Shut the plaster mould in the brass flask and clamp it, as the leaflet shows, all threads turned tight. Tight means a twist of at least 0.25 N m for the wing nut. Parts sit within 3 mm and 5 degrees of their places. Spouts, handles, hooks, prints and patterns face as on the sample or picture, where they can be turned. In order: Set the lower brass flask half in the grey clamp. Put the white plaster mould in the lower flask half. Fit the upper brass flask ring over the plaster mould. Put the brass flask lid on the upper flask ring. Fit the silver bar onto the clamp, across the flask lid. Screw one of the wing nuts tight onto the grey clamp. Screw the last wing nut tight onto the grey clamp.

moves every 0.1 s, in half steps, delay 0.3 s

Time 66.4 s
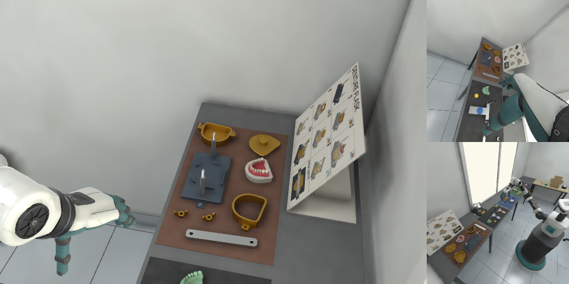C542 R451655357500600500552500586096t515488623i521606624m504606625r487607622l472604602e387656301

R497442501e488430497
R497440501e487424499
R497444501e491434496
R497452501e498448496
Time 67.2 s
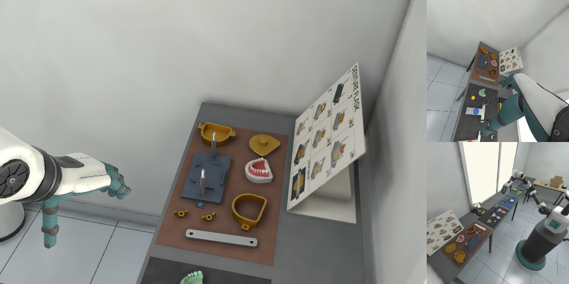C542 R450636356500600501551499586096t515488623i521606624m504606625r487607622l472604602e383633299

R498450503e498446499
R499450502e498446499
R499450502e498446499
R498450503e497446501
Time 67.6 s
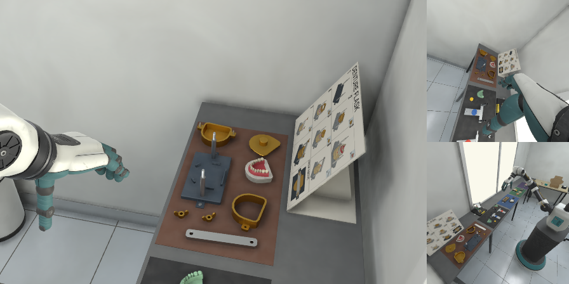C542 R450626357500600501552499586096t515488623i521606624m504606625r487607622l472604602e382621298

R498454503e500450500
R498454503e500452500
R498456503e501454498
R498454503e500454500
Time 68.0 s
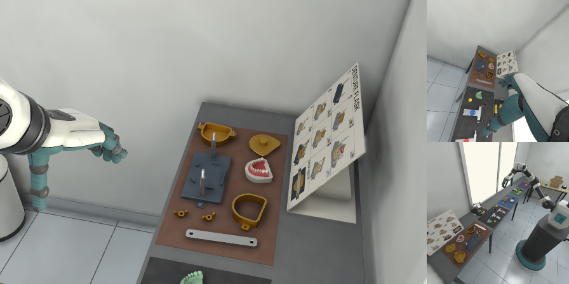C542 R450617357500600501551499586096t515488623i521606624m504606625r487607622l472604602e381609298

R498454503e502454501
R498456503e502454501
R498460503e504460500
R501460503e503460502
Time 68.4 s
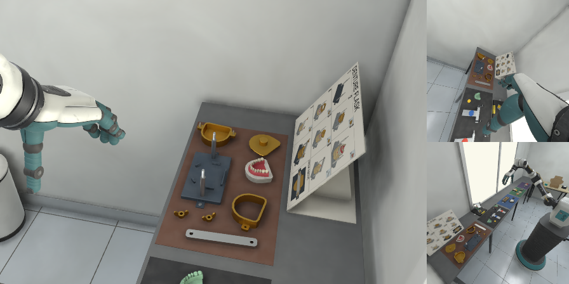C542 R450608357500600501551499586096t515488623i521606624m504606625r487607622l472604602e380599297

R501462503e504462500
R498460503e504462500
R497462505e506464499
R498460503e504462500
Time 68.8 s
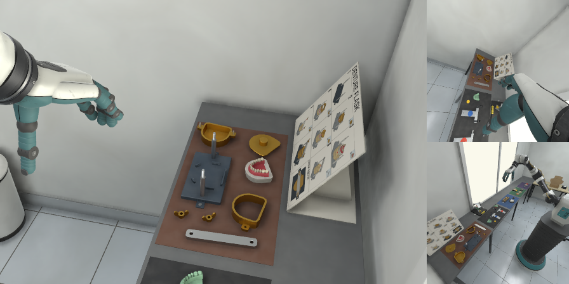C542 R450601357500600501551499586096t515488623i521606624m504606625r487607622l472604602e380589297

R498464503499500502500e507466500
R498472503e512478496
R500482504e510488495
hold
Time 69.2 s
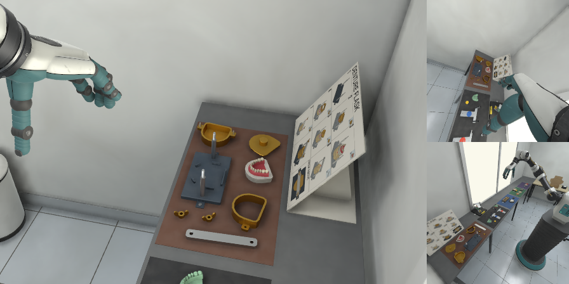C542 R451592357500600501552499586096t515488623i521606624m504606625r487607622l472604602e379581297

R498498503
hold
hold
hold
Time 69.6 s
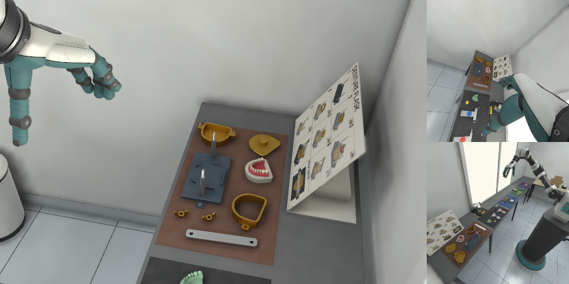C542 R451590357500600500551500586096t515488623i521606624m504606625r487607622l472604602e381578296

hold
hold
Ri501500500r500492501l500499501
Ri502500500m501500500r500462496l502480507
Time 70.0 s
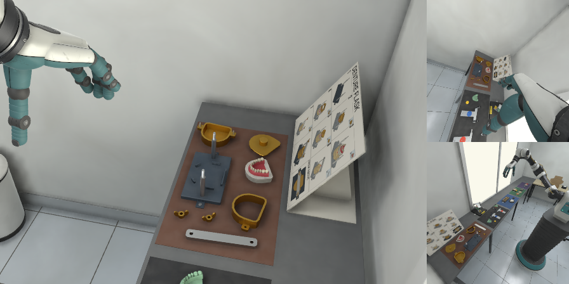C542 R450590357500600500551500586096t515488623i521606624m504606625r487607622l472604602e380577296

Rm502500500r502438471l505448498
Rm502500500r502448450l507438471
Ri501500500r503475452l505460452
Rr501496474
Rl500501483
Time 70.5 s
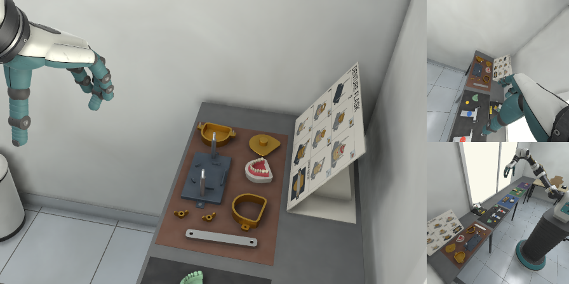C542 R451590357500600500551500586096t515488623i523605624m505606625r487579621l473591608e380577296

Rr500500498l501500498
Rr500500499l501500498
R501502503
R503510502498500499500
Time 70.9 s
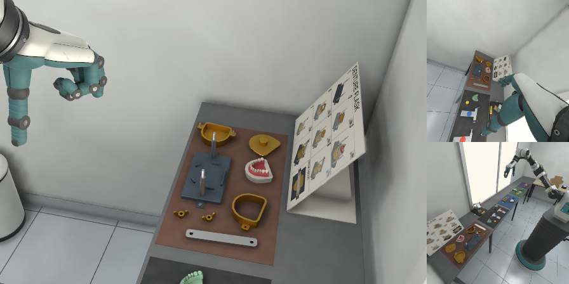C542 R451590357500600500551500586096t515488623i524605624m506606625r490540568l478538563e380577296

R507518504497500501500l500501499
R510528507494500501500
R515538507494500501500
R518548509493500503500
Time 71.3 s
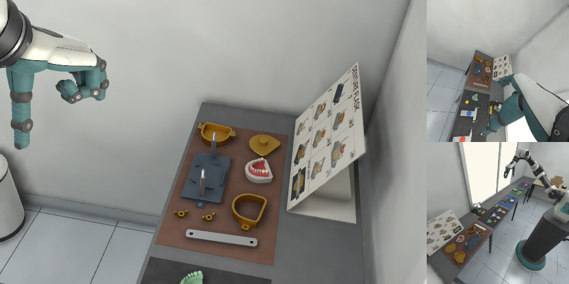C542 R451591357500600500551500586096t515488623i524605624m506606625r490540566l479538560e381579296

R520556510492500502500
R520564513490498501500
R521570516490498501500
R520578520490498501500
